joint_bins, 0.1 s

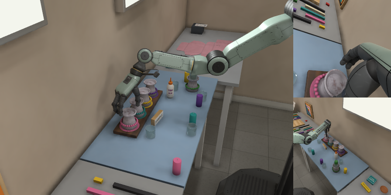R joints -23 48 54 25 -75 -44, 727 380 952, 0 0 -100, 40 92 0, 92, tips 19 1 149, 31 111 150, 8 111 150, -13 48 79. Torso joints 681. Base. Camera 151 1353 1699, 38 -77 -52, -90 -44 -1

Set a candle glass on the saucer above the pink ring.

126 119 145 126 121 133 204 128 128 128 128 128 128 128 128 128 128 128 128 128 128 128 128
